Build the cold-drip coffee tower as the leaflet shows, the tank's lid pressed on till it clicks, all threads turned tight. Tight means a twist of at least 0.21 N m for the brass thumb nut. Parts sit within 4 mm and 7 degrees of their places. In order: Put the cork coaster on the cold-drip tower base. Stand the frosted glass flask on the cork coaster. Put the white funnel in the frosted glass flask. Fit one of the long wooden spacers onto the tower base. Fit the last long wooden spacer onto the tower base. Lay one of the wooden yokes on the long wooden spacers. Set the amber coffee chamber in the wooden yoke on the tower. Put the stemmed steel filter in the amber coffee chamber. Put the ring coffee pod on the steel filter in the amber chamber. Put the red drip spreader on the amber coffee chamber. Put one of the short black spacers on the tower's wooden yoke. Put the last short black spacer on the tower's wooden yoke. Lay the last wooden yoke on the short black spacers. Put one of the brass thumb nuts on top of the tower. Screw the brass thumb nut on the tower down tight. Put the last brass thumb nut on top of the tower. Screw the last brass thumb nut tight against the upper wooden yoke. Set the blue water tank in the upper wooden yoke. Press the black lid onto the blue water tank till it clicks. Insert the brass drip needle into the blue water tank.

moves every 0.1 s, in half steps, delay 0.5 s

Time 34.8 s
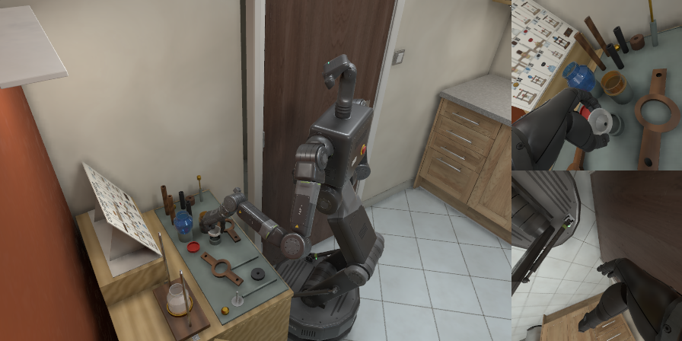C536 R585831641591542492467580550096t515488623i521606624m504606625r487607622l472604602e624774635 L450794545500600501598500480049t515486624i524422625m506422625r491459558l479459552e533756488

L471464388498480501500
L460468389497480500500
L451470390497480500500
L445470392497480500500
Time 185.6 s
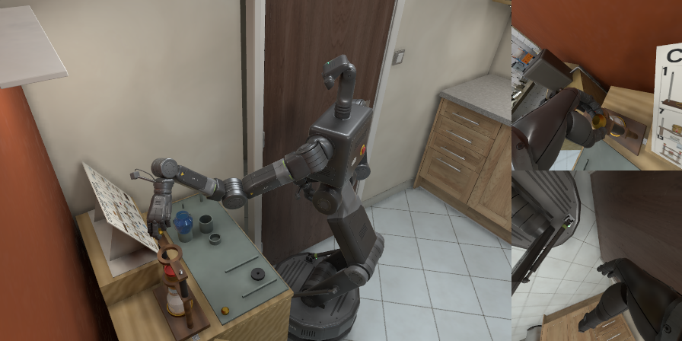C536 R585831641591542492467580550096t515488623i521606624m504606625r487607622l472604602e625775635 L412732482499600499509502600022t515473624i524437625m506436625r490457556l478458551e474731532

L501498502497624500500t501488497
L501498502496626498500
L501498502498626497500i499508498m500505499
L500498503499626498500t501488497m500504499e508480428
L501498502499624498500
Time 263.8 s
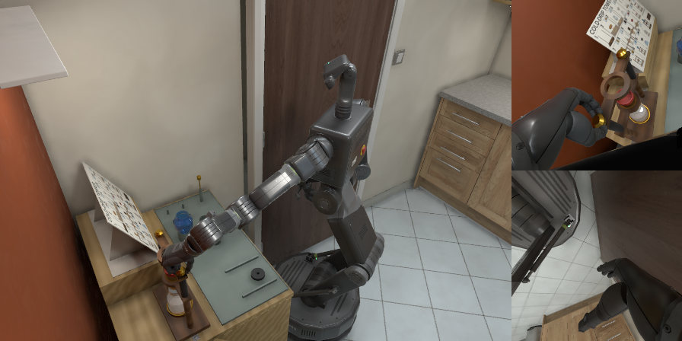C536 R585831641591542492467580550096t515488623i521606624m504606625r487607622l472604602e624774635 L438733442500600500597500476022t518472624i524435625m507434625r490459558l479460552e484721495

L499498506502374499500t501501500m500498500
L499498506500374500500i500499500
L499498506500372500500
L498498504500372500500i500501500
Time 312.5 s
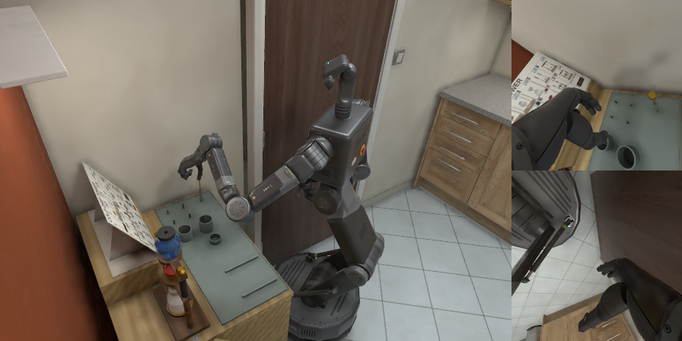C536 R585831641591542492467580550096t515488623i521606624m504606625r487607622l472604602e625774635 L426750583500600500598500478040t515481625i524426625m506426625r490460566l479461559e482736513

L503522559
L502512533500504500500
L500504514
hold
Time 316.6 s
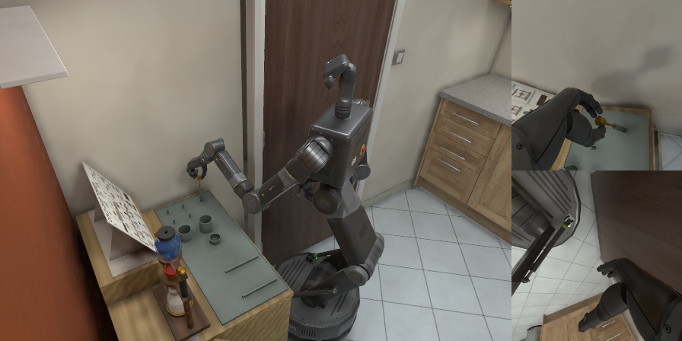C536 R585831641591542492467580550096t515488623i521606624m504606625r487607622l472604602e624774635 L426773614500600501594500465022t515471624i524434625m506434625r490460566l478461559e497758553

Lm500505500
Lt501494498i499503499m500501499r500500499l501500499
Lt501485496i499506498m500502498r500500497l501500497
L500498500t501488497i499505498m500501498
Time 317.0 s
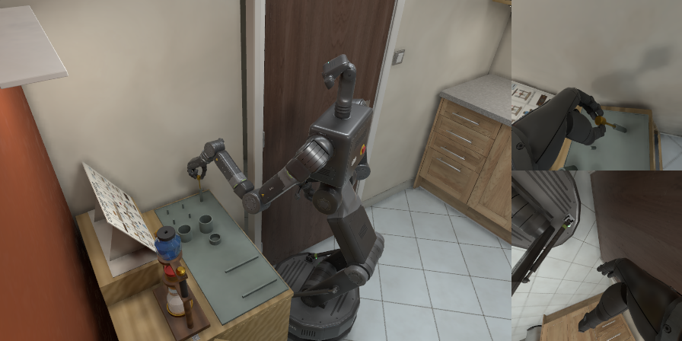C536 R585832641591542492467580550096t515488623i521606624m504606625r487607622l472604602e624774635 L426773614500600500594500465016t515469624i524439626m506439625r490460566l478461560e497758553

L500488500t501489497i499506498m500504498r500500497l501500497
L500472500t501489497i499507498m500505498r500500497l501500497
L500448500r500500497
L501428502t501488497r500500497l500500498
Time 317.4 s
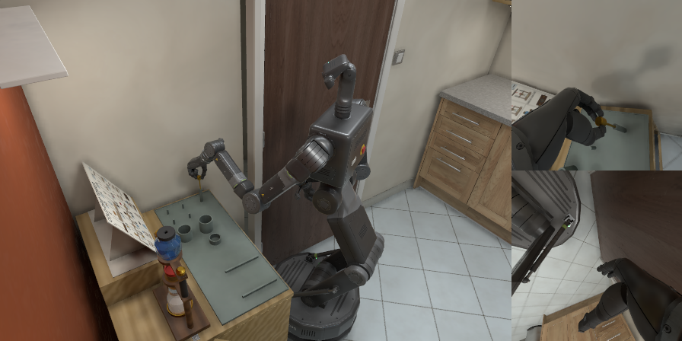C536 R585832641591542492467580550096t515488623i521606624m504606625r487607622l472604602e624774635 L426773614500600500594500465014t515469624i524440625m506441625r490460566l479461559e497758553

L501412502t502487496i499507497m499506497r500500497l500500498
L501412502t502485495i498508497m499507497l500499498
L500424500500498500500t502484495i498509497r500499498
L500440497l500499499
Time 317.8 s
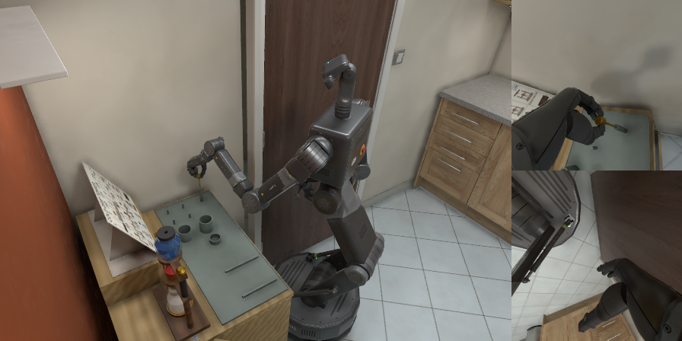C536 R585832641591542492467580550096t515488623i521606624m504606625r487607622l472604602e624774635 L426770614500600500594500465013t515467624i524440625m507440625r490460562l480461555e496758553

L500454483500494500500r499499499l500499499
L500458466500490500500r499499499
L500456438499482498500
L501448418499476498500r500499499l500499499
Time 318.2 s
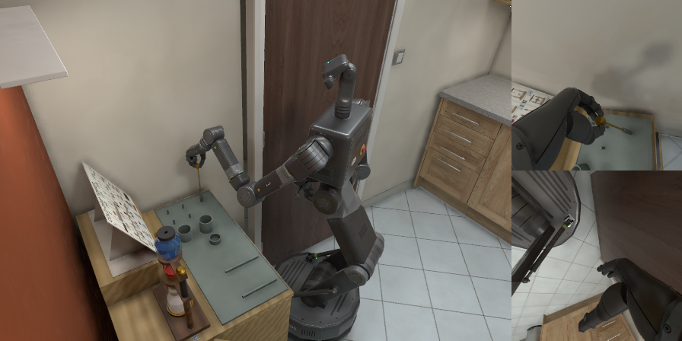C536 R585832641591542492467580550096t515488623i521606624m504606625r487607622l472604602e624774635 L426755614499600501594501465012t515467624i524440625m506441625r491460558l479460553e491753556

L499442402500470500500
L498440398500470500500e474478450
L497444406500472500500r500499499e451450397
L498450418498476501500e442422357
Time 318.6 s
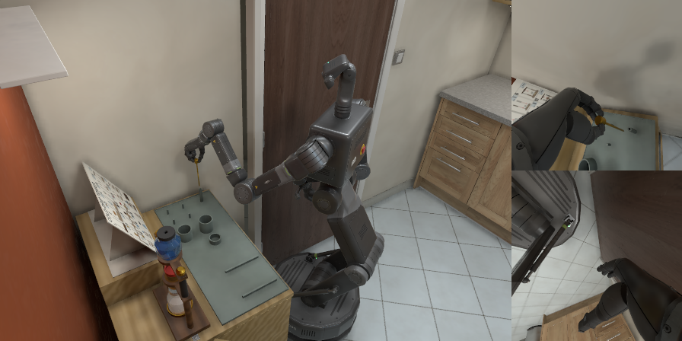C536 R585832641591542492468580550096t515488623i521606624m504606625r487607622l472604602e624774635 L426746610500600501595501470012t515467624i524440625m506440625r490459557l479459552e488749557

L500456421499476498500e452408353
L502452413499474498500e468398363
L501444401500472497500e483392370
L501438394500470497500e499394378
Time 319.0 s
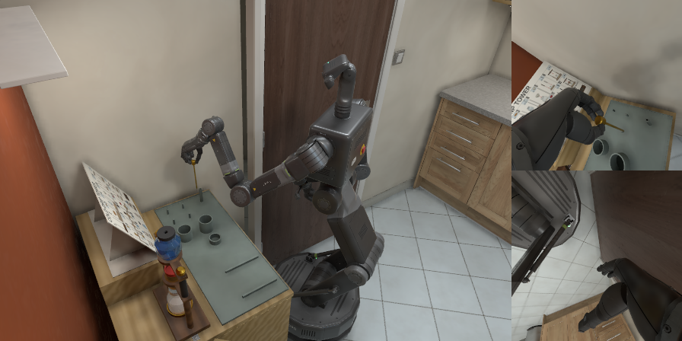C536 R585831641591542492468580550096t515488623i521606624m504606625r487607622l472604602e624774635 L426735592499600501599501489012t515467624i524440625m506440625r490458556l478458551e484746551

L499436392502468499500e511398394
L499436392500468500500e521408406
L499438392500468500500e528416419
L499436395499468498500e532422428
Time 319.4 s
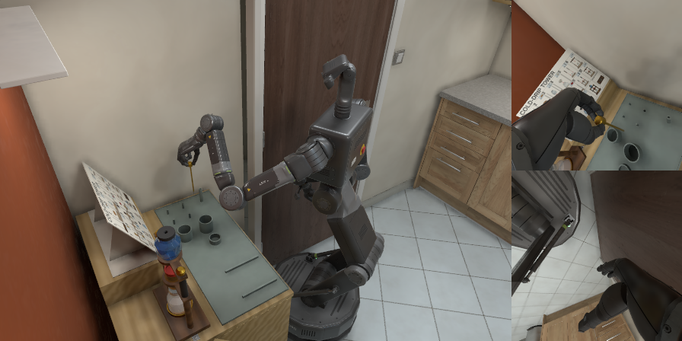C536 R584831641591542492468580550096t515488623i521606624m504606625r487607622l472604602e624774635 L426726575499600500600501506012t515467624i524440625m506440625r490458556l478458551e475730524

L499438395499468498500e535424436
L498438398500470500500e539432441
Re499498498 L499440402500472500500e540438449
Re499500498 L499446412500474500500e537446462
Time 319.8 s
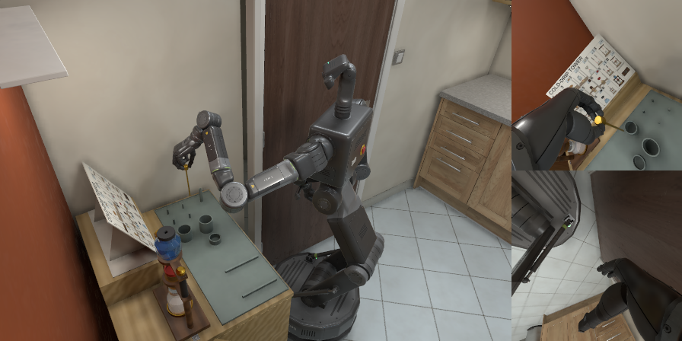C536 R585831641591542492468580550096t515488623i521606624m504606625r487607622l472604602e624774635 L426714553500600500596500527012t515467624i524440625m506440625r490458556l478458551e477711502

L498454425497476500500e532458470
L498458432498478501500e527464479
L499458437498480501500e528466477
L498460435500480500500e526468481
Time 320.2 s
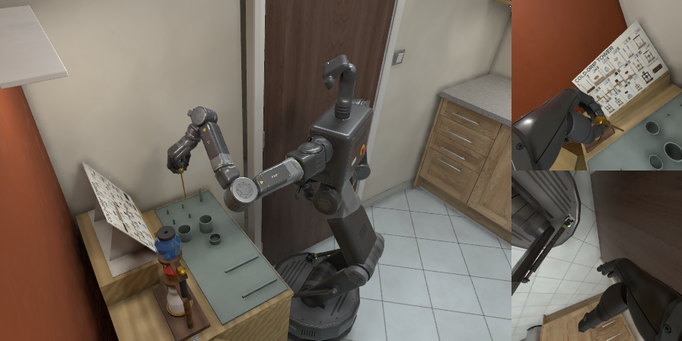C536 R585831641591542492468580550096t515488623i521606624m504606625r487607622l472604602e625775635 L426702533500600500589500546012t515467624i524440625m506440625r490458556l478458551e484696489

L498458435500482500500e522464487
L497458431500480500500e525464487
L500452424498476501500e522464489
L500446414498474501500e521462492
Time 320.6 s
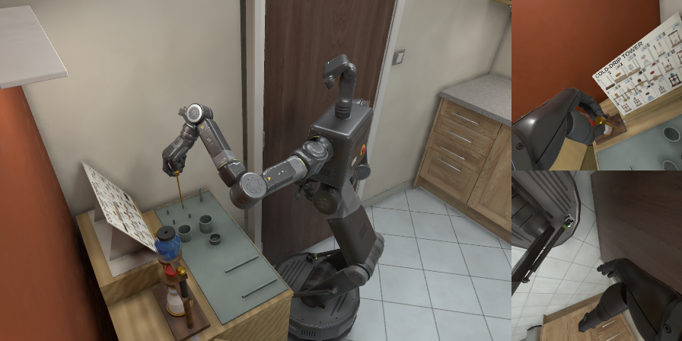C536 R585831641591542492467580550096t515488623i521606624m504606625r487607622l472604602e625774635 L426694517500600500580500560012t515467624i524440625m506440625r490458556l478458551e490687483

L500442407497472500500e519458496
L500440400497470500500e516458501
L499436395498468501500
L497438396498468501500
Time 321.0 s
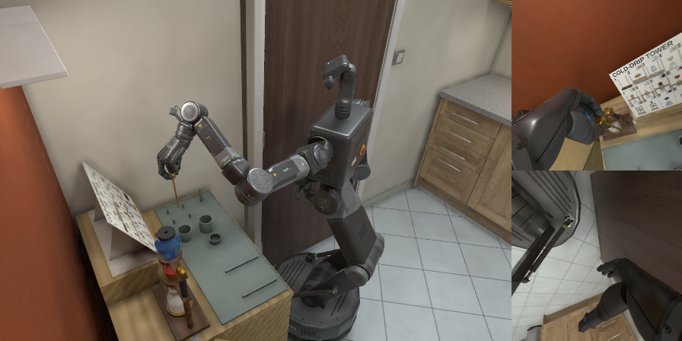C536 R585831641591542492467580550096t515488623i521606624m504606625r487607622l472604602e625775635 L425687504500600501572499570012t515467624i524440625m506440625r490458556l478458551e495680480

L498446404498470501500e488470521
L497460416497472500500e485480523
L496488439497478500500e483498514
L496508463497484500500e489512505
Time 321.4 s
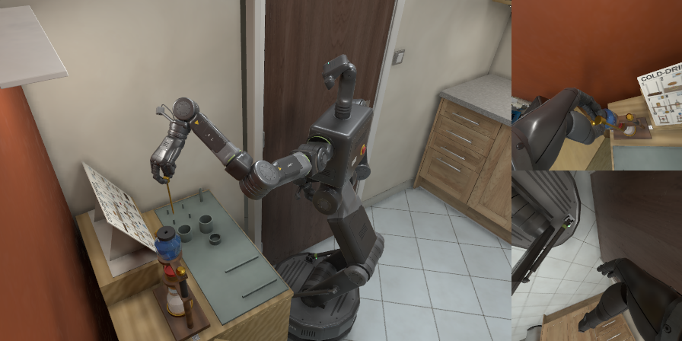C536 R585831641591542492467580550096t515488623i521606624m504606625r487607622l472604602e625774635 L426676484500600500557500582012t515467624i524440625m506440625r490458556l478458551e499672479

L498514484e492520499
L499508496
hold
L499498506
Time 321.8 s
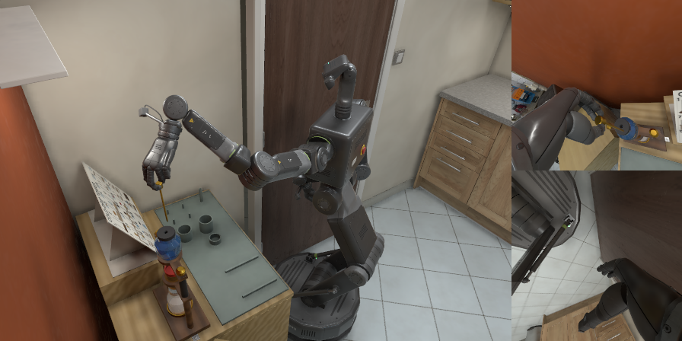C536 R585831641591542492467580550096t515488623i521606624m504606625r487607622l472604602e625774635 L426667465500600501539499592012t515467624i524440625m506440625r490458556l478458551e497666482

hold
hold
hold
hold
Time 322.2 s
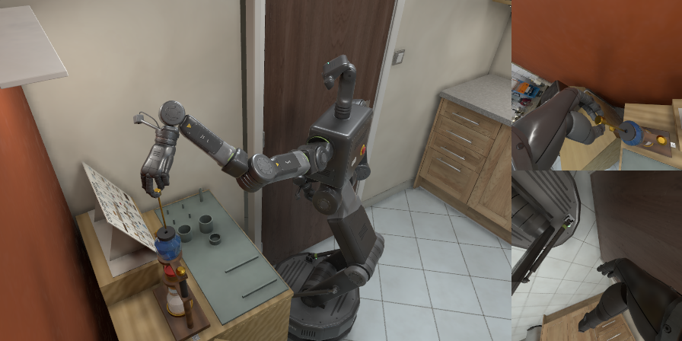C536 R585831641591542492467580550096t515488623i521606624m504606625r487607622l472604602e625775635 L425669461501600500535500594012t515467624i524440625m506440625r490458556l478458551e496669483

hold
L499496508
hold
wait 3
L501502504500508500500
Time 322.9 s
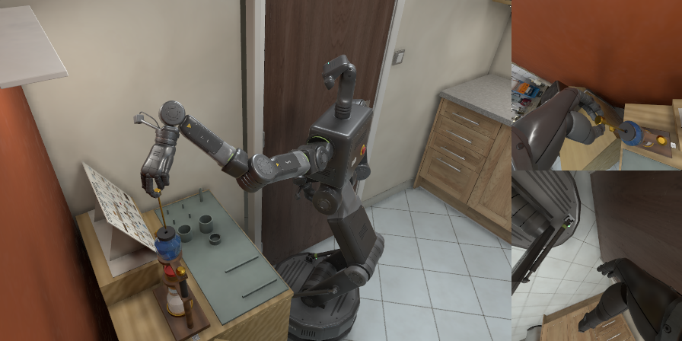C536 R585831641591542492467580550096t515488623i521606624m504606625r487607622l472604602e625774635 L425669461500600500535500594012t515467624i524440625m506440625r490458556l478458551e496669483

L501506504500518503500e502528486
L501512504498526504500
L501518502498528504500
L501520502500520503500
L501520504
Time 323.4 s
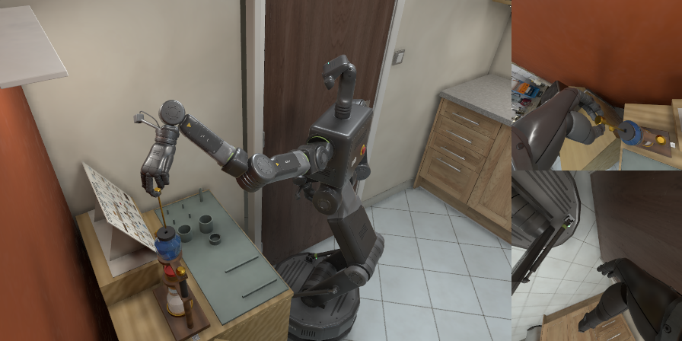C536 R585831641591542492467580550096t515488623i521606624m504606625r487607622l472604602e625774635 L425669462500600500535500594012t515467624i524440625m506440625r490458556l478458551e496669483

L499512506
hold
hold
hold
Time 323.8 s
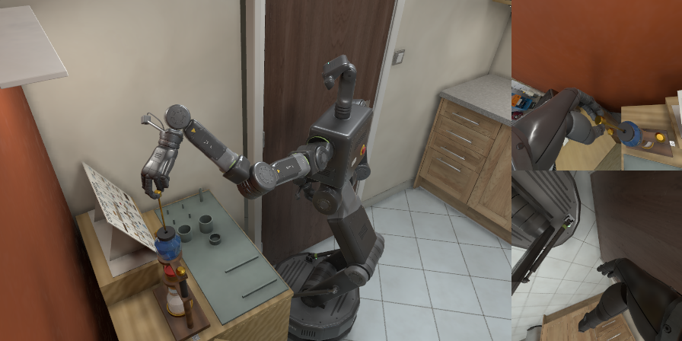C536 R585831641591542492467580550096t515488623i521606624m504606625r487607622l472604602e625775635 L425671462498600499548502588012t515467624i524440625m506440625r490458556l478458551e497675479

hold
L500506503
L500520503
L500542503t503485495i498510496
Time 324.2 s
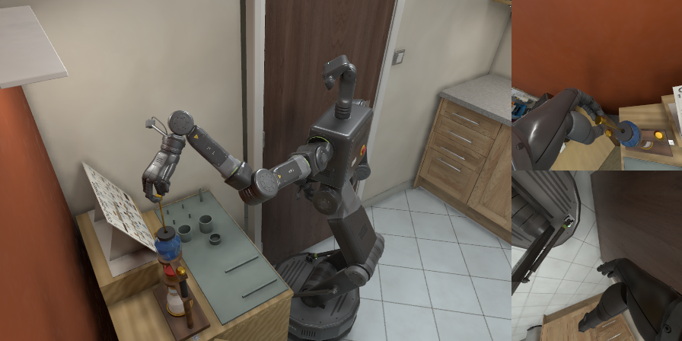C536 R585831641591542492467580550096t515488623i521606624m504606625r487607622l472604602e625775635 L425674462498600499552502586012t515467624i524440625m506440625r490458556l478458551e498678478

L500562503
L498578504
L499586506
L501588504
L501584504
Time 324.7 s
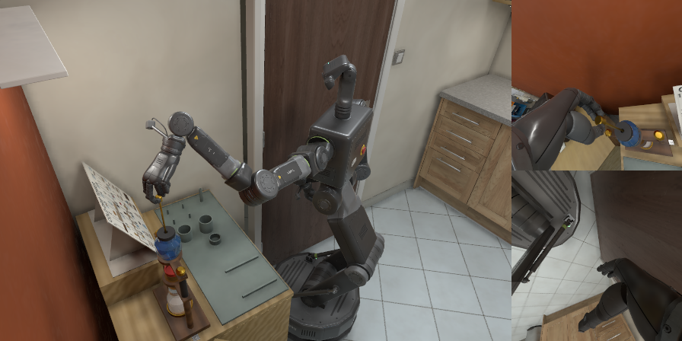C536 R585831641591542492467580550096t515488623i521606624m504606625r487607622l472604602e625775635 L425676462498600499551502586012t515467624i524440625m506440625r490458556l478458551e498680477

L500570503
L498554504
L498536504
L499522506
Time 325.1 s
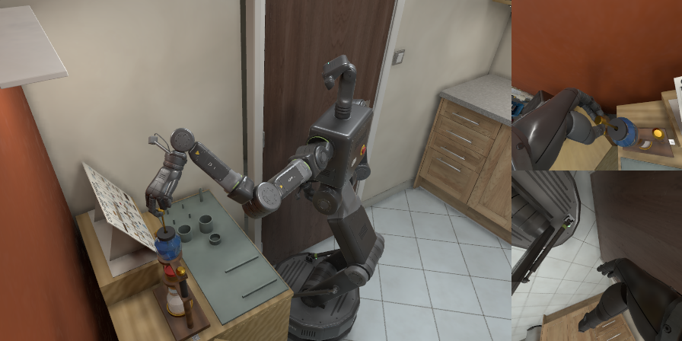C536 R585831641591542492467580550096t515488623i521606624m504606625r487607622l472604602e625775635 L425690462498600499551502586012t515467624i523440625m506441625r490458556l478458551e501690474

L501510504
hold
hold
L498498501t501492498i499505499m500503499
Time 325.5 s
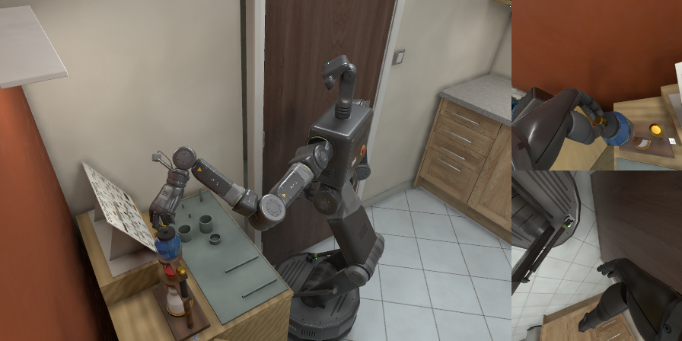C536 R585831641591542492467580550096t515488623i521606624m504606625r487607622l472604602e625775635 L425705462498600499551502586012t515467624i523440625m506441625r490458556l478458551e505699471

Lt500499500i500501500m500501500
Lt500501500i500499500m500499500
L500496503t500501500i500498500m500498500
L500488503t500502500i500498500m500497500
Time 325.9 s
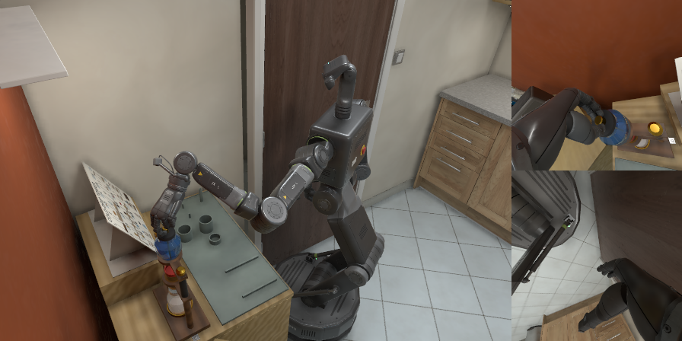C536 R585831641591542492467580550096t515488623i521606624m504606625r487607622l472604602e625775635 L426708462497600499552502586012t515467624i523440625m506441625r490458556l478458551e506701470

L499476506t500502500i500497500m500497500
L499458506t500508500i500492500m500491500r500500503l500501503
L499450508499502498500t500502500i500498500m500497500r500501504
L490456520499508498500t500506500i500494500m500494500r500502507l501502506
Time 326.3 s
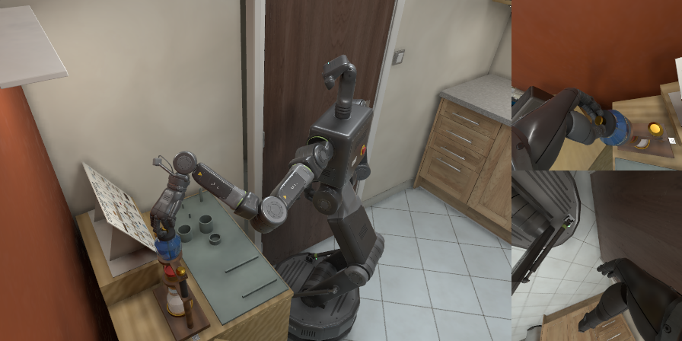C536 R585831641591542492467580550096t515488623i521606624m504606625r487607622l472604602e625775635 L425708462498600499551502586015t515469624i523439625m506440625r490458556l478458551e506701471

L478472535500514500500t500509500i500491500m500491500
L463492558500522500500t500515500i500485500m500485500r500500504l500500503
L454506577500530500500t500515500i500485500m500485500r500500502l500500502
L446516590500536500500r500500502l500500502
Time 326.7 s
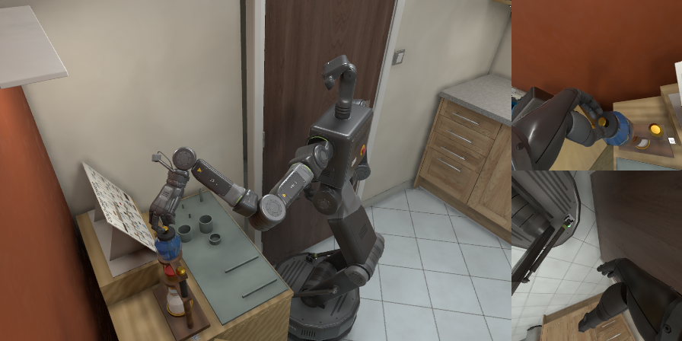C536 R585831641591542492467580550096t515488623i521606624m504606625r487607622l472604602e625775635 L425703462498600499552502586026t515474624i523433625m506433625r490458557l478459552e505698471

L444520594500538500500
L448520586500536500500r500500501
L456516573501530502500
L468510552501522502500
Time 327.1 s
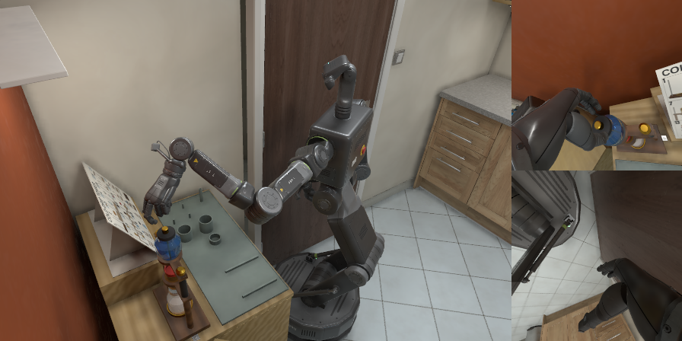C536 R585831641591542492467580550096t515488623i521606624m504606625r487607622l472604602e625775635 L421699470498600500561501579049t515485625i524421626m506421625r490459564l478460557e502693473

L480506534501514502500
L490502517
hold
hold
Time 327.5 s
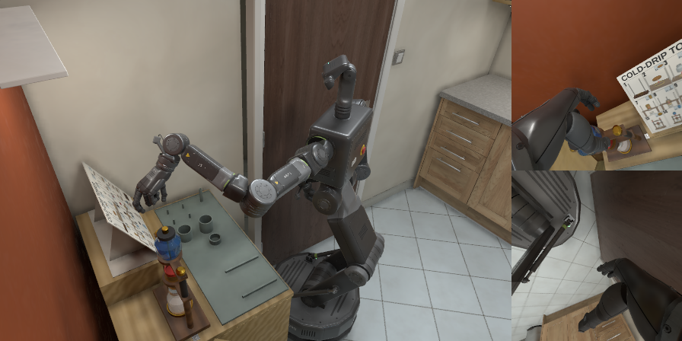C536 R585831641591542492467580550096t515488623i521606624m504606625r487607622l472604602e625775635 L410703486499600500578501563063t515492624i524414626m506414625r490459565l479460559e498688476

hold
hold
hold
hold
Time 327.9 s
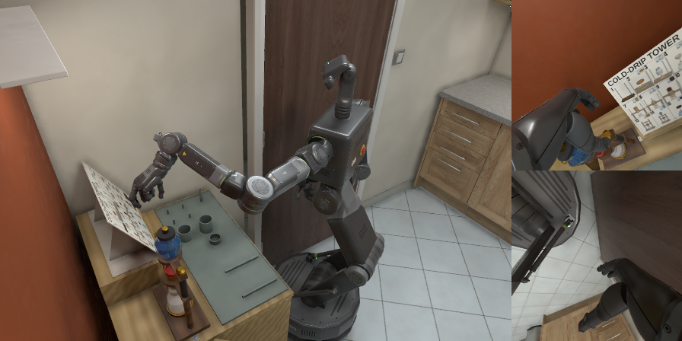C536 R585831641591542492467580550096t515488623i521606624m504606625r487607622l472604602e625775635 L407704492498600500583502556063t515493624i524414626m506414625r490459565l479460559e496686478

hold
hold
hold
hold
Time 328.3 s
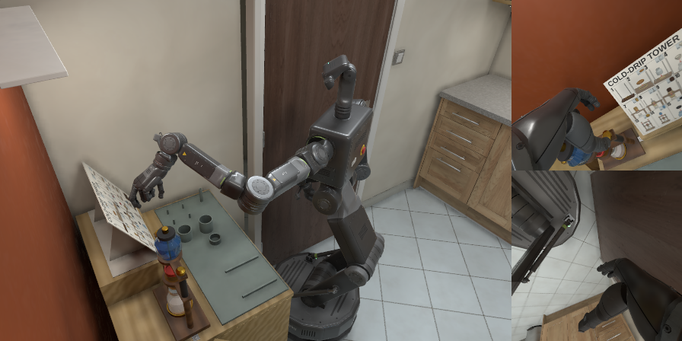C536 R585831641591542492467580550096t515488623i521606624m504606625r487607622l472604602e625775635 L407704492498600500583502556063t515493624i524414626m506414625r490459565l479460559e496686478

hold
hold
hold
hold
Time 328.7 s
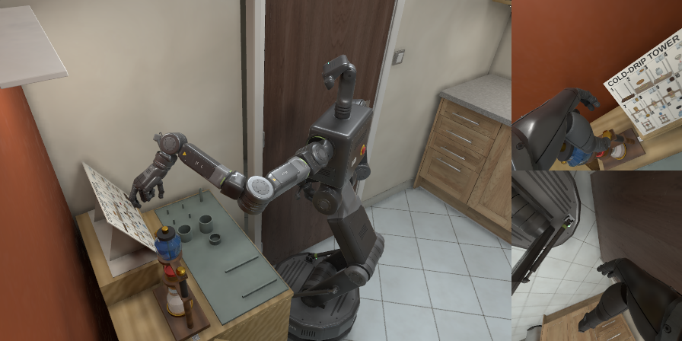C536 R585831641591542492467580550096t515488623i521606624m504606625r487607622l472604602e625775635 L407704492498600500583502556063t515493624i524414626m506414625r490459565l479460559e496686478

done
